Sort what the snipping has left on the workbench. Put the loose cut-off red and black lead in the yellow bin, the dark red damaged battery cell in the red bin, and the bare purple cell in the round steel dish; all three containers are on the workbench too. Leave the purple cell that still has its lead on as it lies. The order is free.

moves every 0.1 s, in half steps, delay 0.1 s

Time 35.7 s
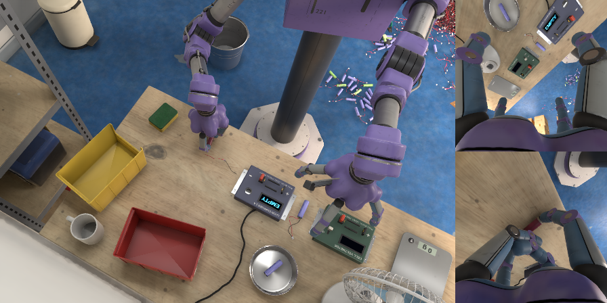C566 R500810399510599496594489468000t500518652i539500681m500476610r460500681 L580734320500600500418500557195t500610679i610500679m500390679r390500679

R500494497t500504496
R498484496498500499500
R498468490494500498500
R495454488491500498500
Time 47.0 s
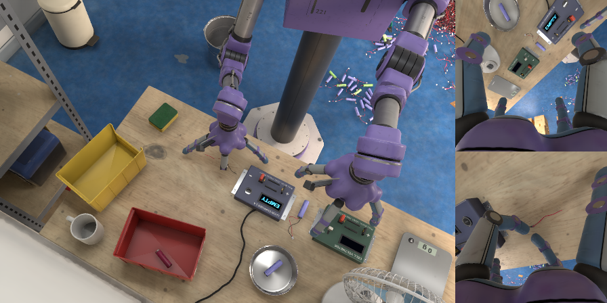C566 R512810378499598481512519597013t500482661i639500663m500514659r361500663 L580734320500600500418500557195t500610679i610500679m500390679r390500679

R500518497504500501500r498500498
R501514498504500501500
R501508498503500500500
R500504500
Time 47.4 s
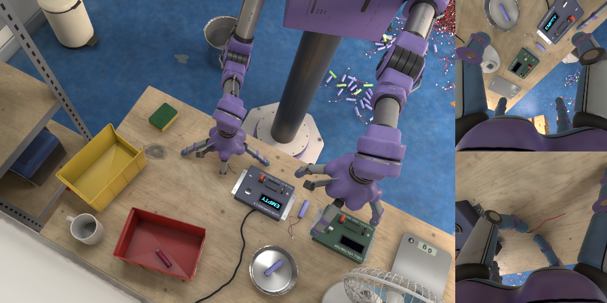C566 R512814377499599486512514598021t500479663i646500658m500520663r354500658 L580734320500600500418500557195t500610679i610500679m500390679r390500679

hold
hold
hold
Rt500505500m500496501
hold
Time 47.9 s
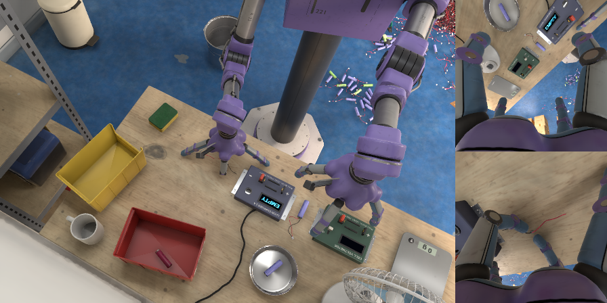C566 R512815377499599486512513598021t500480663i646500658m500520662r354500657 L580734320500600500418500557195t500610679i610500679m500390679r390500679

Rt500505500m500496501
Rt500505500m500495500
Rt500505500m500495500
Rt500505500m500495500
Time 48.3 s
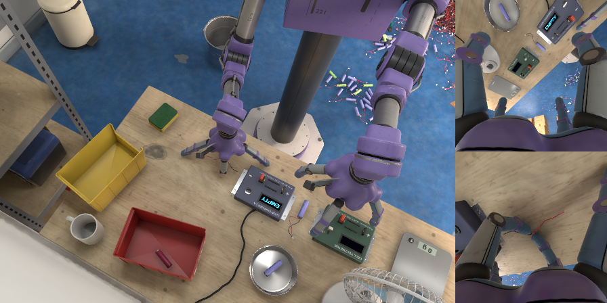C566 R512815378499599486512514598008t500487663i646500658m500514663r354500657 L580734320500600500418500557195t500610679i610500679m500390679r390500679

Rt500505500m500495500
Rt500505500m500495500
Rt500501498m500498498r501500501
Rt500502496i494500505m500496495r506500505
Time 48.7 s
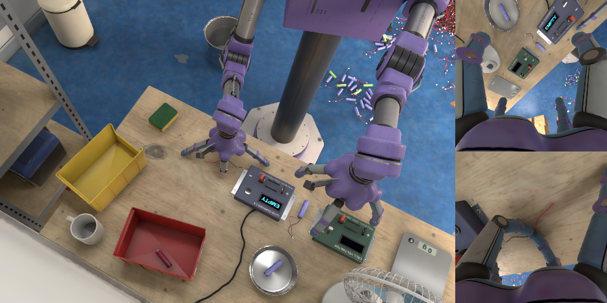C566 R512815378499599486512514598000t500491664i646500658m500510664r354500657 L580734320500600500418500557195t500610679i610500679m500390679r390500679

Ri492500506r508500506
Rt500503498i492500506m500495497r508500506
Ri492500506r508500506
Ri492500506m500497499r508500505
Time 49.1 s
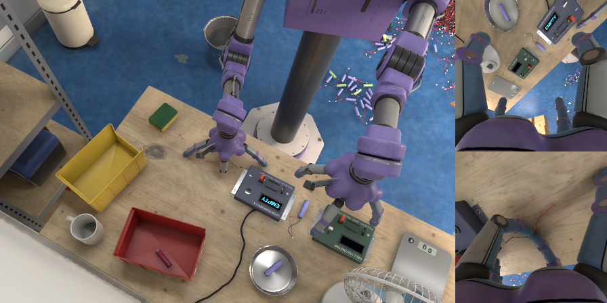C566 R512815378499599486512514598000t500491662i638500664m500509661r362500664 L580734320500600500418500557195t500610679i610500679m500390679r390500679

Ri492500505r508500505
Ri492500505r507500505
R498496499498500499500t500503498i492500505
R496490499m500496498r506500504
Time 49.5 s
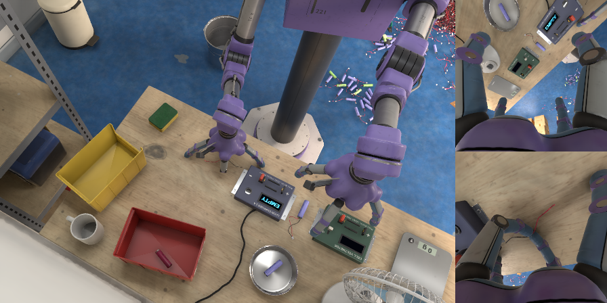C566 R512814377499599486512514598000t500491662i633500667m500509662r369500668 L580734320500600500418500557195t500610679i610500679m500390679r390500679

R493482499496500499500i493500504r508500505
R492474501493500499500i493500504r507500504
R487464500492500501500i494500504
R483456499490500500500
